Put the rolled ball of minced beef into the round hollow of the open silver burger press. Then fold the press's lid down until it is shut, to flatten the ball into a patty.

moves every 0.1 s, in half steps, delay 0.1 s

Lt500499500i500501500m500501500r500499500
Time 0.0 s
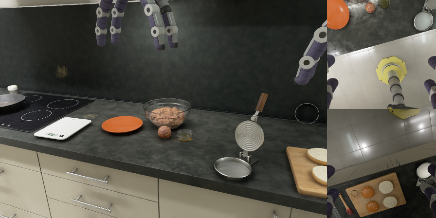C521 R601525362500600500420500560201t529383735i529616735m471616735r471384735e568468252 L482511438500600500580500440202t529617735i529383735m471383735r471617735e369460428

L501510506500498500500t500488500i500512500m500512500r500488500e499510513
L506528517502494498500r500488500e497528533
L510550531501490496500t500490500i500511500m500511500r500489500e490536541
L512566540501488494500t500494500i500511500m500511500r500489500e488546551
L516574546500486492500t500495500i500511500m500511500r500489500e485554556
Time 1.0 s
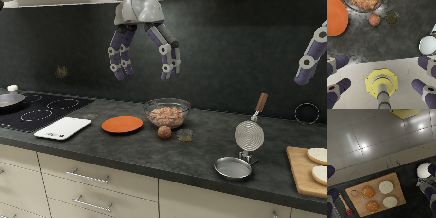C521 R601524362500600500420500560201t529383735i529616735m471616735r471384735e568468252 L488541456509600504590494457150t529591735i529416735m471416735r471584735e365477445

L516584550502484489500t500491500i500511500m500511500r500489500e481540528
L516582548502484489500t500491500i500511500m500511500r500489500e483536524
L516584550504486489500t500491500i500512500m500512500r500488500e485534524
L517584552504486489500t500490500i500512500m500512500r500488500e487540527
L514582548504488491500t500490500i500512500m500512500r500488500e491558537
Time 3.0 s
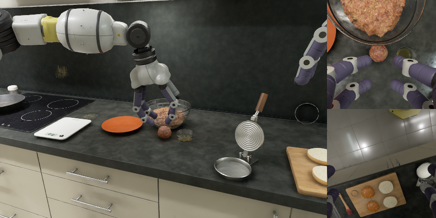C521 R601525362500600500420500560201t529383735i529616735m471616735r471384735e568468252 L498593486520597512596483480047t529537735i529465734m471465734r471535734e364505463

L508560529
L507550525
L506542519
L503532516
L502522512
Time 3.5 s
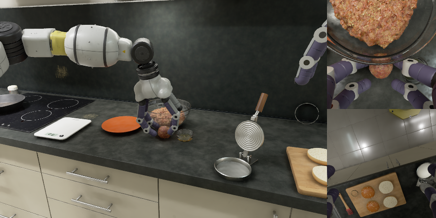C521 R601525362500600500420500560201t529383735i529616735m471616735r471384735e568468252 L500608493520597511596482480048t529537735i529464734m471464734r471536734e367515468

L501512506
hold
hold
hold
hold
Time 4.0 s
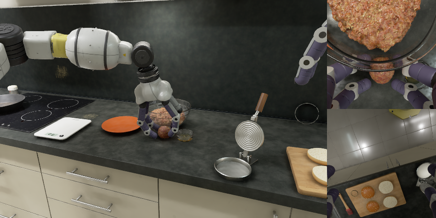C521 R601524362500600500420500560201t529383735i529616735m471616735r471384735e568468252 L500609494521597511596482480048t529537735i529464734m471464734r471536734e366516468

Lt500492500i500507500m500507500r500493500
Lt500488500i500512500m500512500r500489500
Lt500487500i500512500m500512500r500488500
Lt500498499i500502499m500502499r500498499
Lt500496498i500505498m500505498r500495498
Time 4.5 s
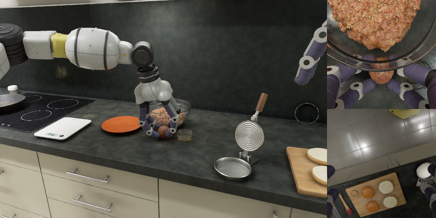C521 R601524362500600500420500560201t529383735i529616735m471616735r471384735e568468252 L500609494521597512596482480026t529525735i529474735m471475734r471525734e366516468

Lt500495499i500506499m500505499r500495499
L500498500i500506499
L499490494
L498478488
L494460483
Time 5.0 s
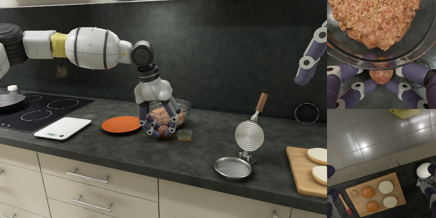C521 R601525362500600500420500560201t529383735i529616735m471616735r471384735e568468252 L500608493521597511596482480020t529522734i529477734m471478734r471522734e366515468

L493446475t500498499e490474490
L491430467e491466486
L497422458500502502500e497464484
L515426444499510504500e519462484
L537442433499516506500e548462484
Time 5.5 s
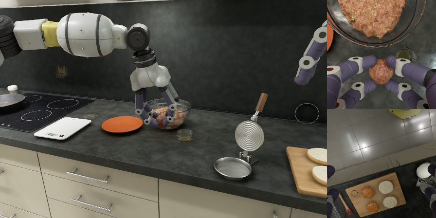C521 R601524362500600500420500560201t529383735i529616735m471616735r471384735e568468252 L499591484521597512596481478018t529521734i529477734m471478734r471522734e363509465

L559466430502520508500i500503499m500503499r500498499e574466484
L575486429502526510500e590472483
L579496430502528510500e598480482
L579498430502526508500r500498500e596484480
L577496431501526506500e592488479
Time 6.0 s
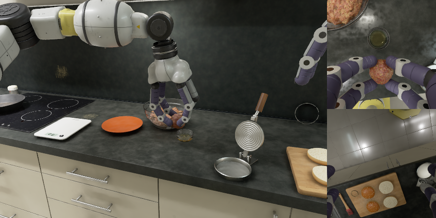C521 R601525362500600500420500560201t529383735i529616735m471616735r471384735e568468253 L516585466516598509590490458018t529521734i529478733m471479733r471521733e382501461

L577496431501528506500t500498500e591490475
L576500433501526506500i500503500e590494471
L579502430501526506500e592498469
L579504430503526505500t500498499m500503499r500497499e591500467
L577504431503526505500i500503499e588502463
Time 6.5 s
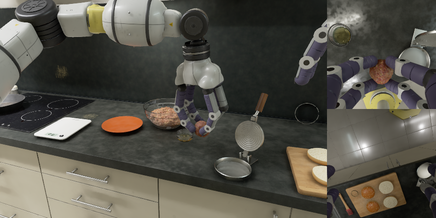C521 R601524362500600500420500560201t529383735i529616735m471616735r471384735e568468253 L537585447510599507577497437016t530521734i529479734m471479733r471521734e408498453

L570512436503522504500i500502500m500501500r500499500e581506465
L562520446502516502500t500499500i500501500e567510470
L550526457e550512477
L538526466500504498500e534512485
L524522479t500499500r500499500e521508492
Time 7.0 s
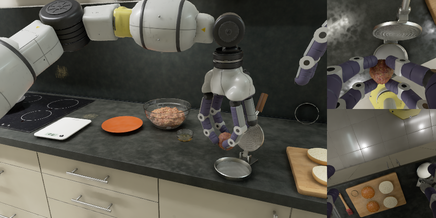C521 R601525362500600500420500560201t529383735i529616735m471616735r471384735e568468253 L555590431507600507567501425016t530520734i529479734m471479734r471521734e433501443

L516516488m500500501r500500501
L507506494i500501500
hold
hold
Lr500499499
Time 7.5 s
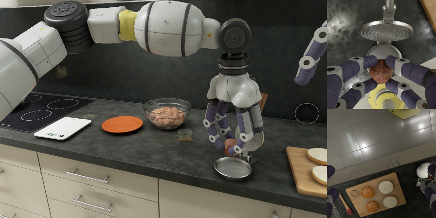C521 R601524362500600500420500560201t529383735i529616735m471616735r471384735e568468252 L557592429507599507566500425016t530520734i529478735m471478735r471522735e435502442

L500504500
L504518497
L505534495
L505548493
L505552495
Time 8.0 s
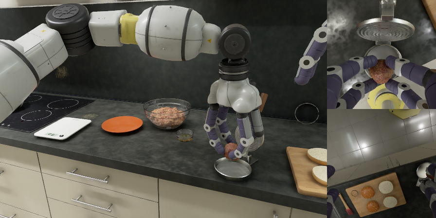C521 R601525362500600500420500560201t529383735i529616735m471616735r471384735e568468252 L558599428507599507566500425016t530520734i529478735m471478735r471521734e436505443

L504544497
L502536498
L500524498
L500514500
L500506502
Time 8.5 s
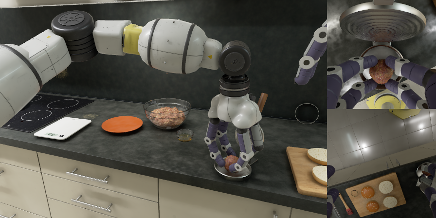C521 R601524362500600500420500560201t529383735i529616735m471616735r471384735e568468252 L559607428508599507566500425016t530520734i529478735m471478735r471521734e437508444

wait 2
L500500500
Lt500499500i500501500r500501500
L500498500t500507500i500494500m500494500r500507500
L500492500t500517500i500484500m500484500r500517500
L500482500t500522500i500479500m500479500r500521500
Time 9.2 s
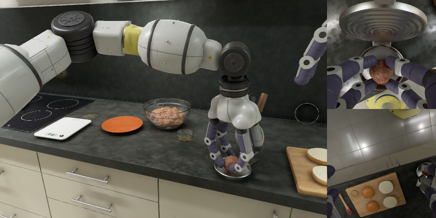C521 R601525362500600500420500560201t529383735i529616735m471616735r471384735e568468252 L558607428508599507566500425024t530525735i529475735m471475735r471525734e437508444

L500470500t500516500i500483500m500483500r500516500
L502454502502500498500e494474489
L507438505504500497500
L515422511509500492500
L522412518512500487500r500501500
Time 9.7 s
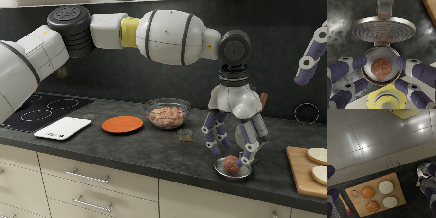C521 R601525362500600500420500560201t529383735i529616735m471616735r471384735e568468252 L559598429509599508566500425063t530544735i529455735m471455735r471544734e436504443

L528408525515500483500
L533408530518500480500e478452482
L538414533518500480500e482456481
L542420534518500480500e488464482
L545428538516500480500e492474483
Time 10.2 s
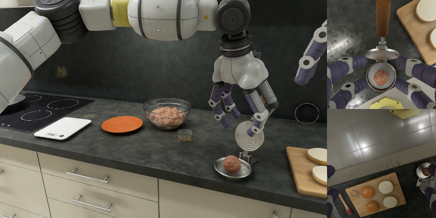C521 R601524362500600500420500560201t529383735i529616735m471616735r471384735e568468252 L569571437525594523566500425064t530544735i529455735m471455735r471545734e431491437

L543436538515500483500
L538446533513500485500
L532458528511500485500
L525468521510500488500
L515478513509500492500
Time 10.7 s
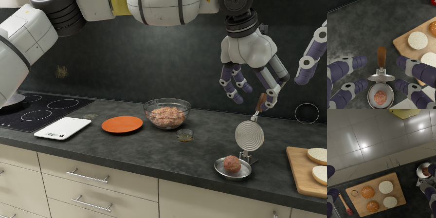C521 R601524362500600500420500560201t529383735i529616735m471616735r471384735e568468252 L579556447537587533566500425064t530544735i529455735m471455735r471545734e431488434

L508490507505500495500
hold
hold
hold
L507514505t500493500i500508500m500508500r500493500
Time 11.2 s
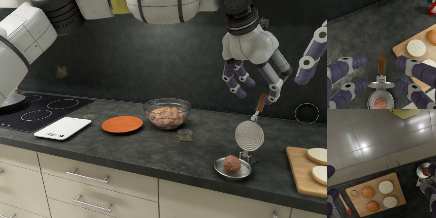C521 R601525362500600500420500560201t529383735i529616735m471616735r471384735e568468252 L581554448540585535566500425064t530544735i529455735m471455735r471545734e431487434

L515530511t500488500i500512500m500513500r500488500
L518540517t500488500i500512500m500513500r500489500
L517538515t500488500i500513500m500513500r500488500
L513530512t500488500i500513500m500513500r500488500
L510520510t500489500i500512500m500512500r500488500
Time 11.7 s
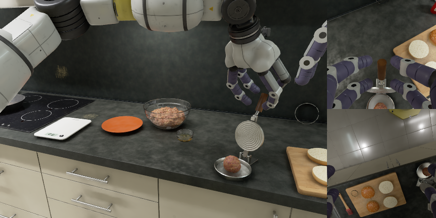C521 R601525362500600500420500560201t529383735i529616735m471616735r471384735e568468253 L585562451539585535566500425031t530528735i529471735m471472735r471530734e435492435

L508514507t500495500i500506500m500506500r500495500
L503510504t500497500i500504500m500503500r500495500
L500504502t500497499i500504498m500505498r500497499
Lt500494498i500508497m500509497r500493498
Lt500501500i500499500m500500499r500498500
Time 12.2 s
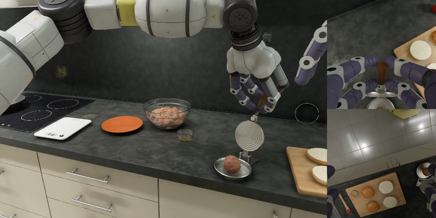C521 R601525362500600500420500560201t529383735i529616735m471616735r471384735e568468252 L586564453540585535566500425012t530519734i529481734m471481735r471520734e435493436

Li500498502
Lt500503501i500495502m500497501r500501501
L495498495i500497500m500497500
L488498490502500500500t500501500m500499500r500501500
L480494484503500495500e474478501
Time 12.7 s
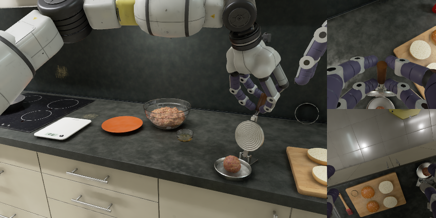C521 R601525362500600500420500560201t529383735i529616735m471616735r471384735e568468252 L585564452540584536567500425016t530521735i529479734m471479734r471520735e434492436

L472492475505500493500
L465490469509500492500
L460494465509500492500
L458498464i500501500
L455502462
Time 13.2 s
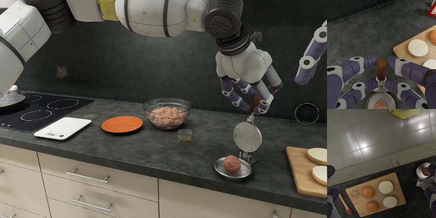C521 R601525362500600500420500560201t529383735i529616735m471616735r471384735e568468252 L576562443546579541567500425016t530521735i529479734m471479734r471520735e423485437

L453504461495500505500
L452510457493500508500e478486501
L450516457490500510500e482488502
L450524455489500515500e489496504
L453530459487500515500e493502506
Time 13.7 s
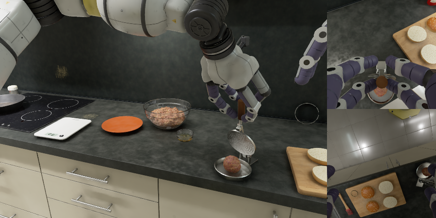C521 R601524362500600500420500560201t529383735i529616735m471616735r471384735e568468252 L564565433543582538566500425016t530521735i529480734m471479734r471521735e417481437

L455538460487500515500
L460542463489500515500
L465546469491500514500
L470546474490500512500
L475546477492500510500
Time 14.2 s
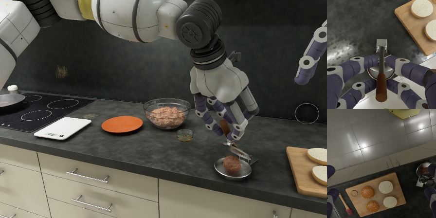C521 R601524362500600500420500560201t529383735i529616735m471616735r471384735e568468252 L552576423534589531566500425015t530521735i529480734m471479734r471521735e415482439

L480540482
L485534485497500505500r500498499
L490526490496500503500e500504502
L492518493m500501500
L495510497
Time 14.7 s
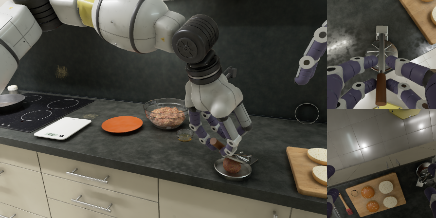C521 R601525362500600500420500560201t529383735i529616735m471616735r471384735e568468252 L547586418531591527566500425015t530521735i529480734m471479734r471521734e415485441

hold
L500500500
hold
Lt500506500i500493500m500493500r500506500
L503500504t500508500i500491500m500489500r500511500
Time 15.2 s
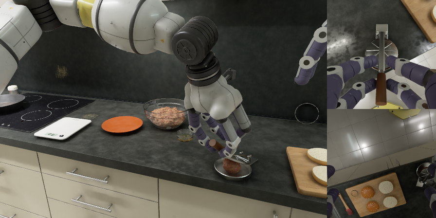C521 R601524362500600500420500560201t529383735i529616735m471616735r471384735e568468252 L547586418531591527566500425018t530522735i529478734m471478734r471521734e415485441

L510500508t500507500m500491500r500509500
L525498521m500497500r500504500
L542498536
L550506545
L553520546e533522501
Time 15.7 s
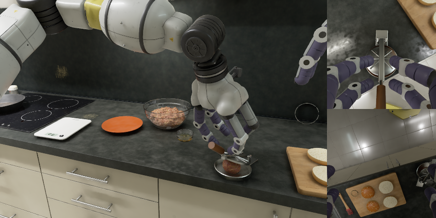C521 R601524362500600500420500560201t529383735i529616735m471616735r471384735e568468253 L554586424530592527566500425033t530529735i529471734m471470734r471530734e418487442

L540532535
L524536519
L505536505
L495528497
L491524494
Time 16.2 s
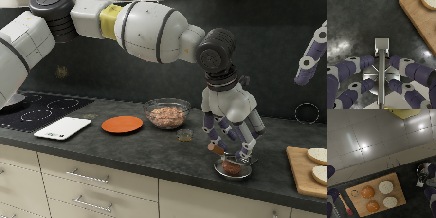C521 R601525362500600500420500560201t529383735i529616735m471616735r471384735e568468252 L560595430530592527566500425033t530529735i529471734m471470735r471530734e425494443

L490526492
L492530493
L494532493r500499500
L495532495r500498500
L495534495
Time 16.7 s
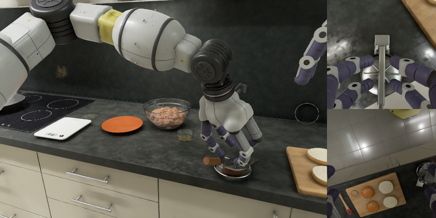C521 R601524362500600500420500560201t529383735i529616735m471616735r471384735e568468252 L559600429531591528566500425033t530529735i529471734m471470734r471530734e425495444

L495536497e506508501
L495536497m500502501r500498501
L495536497
L495538497
L495538497
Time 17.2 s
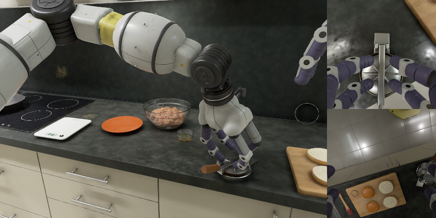C521 R601524362500600500420500560201t529383735i529616735m471616735r471384735e568468252 L559602429531591527566500425033t530529735i529471734m471470734r471530734e426496444

L495538497m500503501
L495538497r500498501
hold
hold
hold
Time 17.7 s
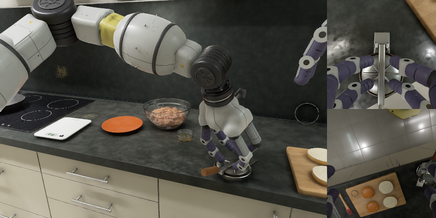C521 R601524362500600500420500560201t529383735i529616735m471616735r471384735e568468252 L559603429531591527566500425033t530529735i529471734m471470735r471530735e426496444

Lm500504500r500497500
hold
hold
hold
hold
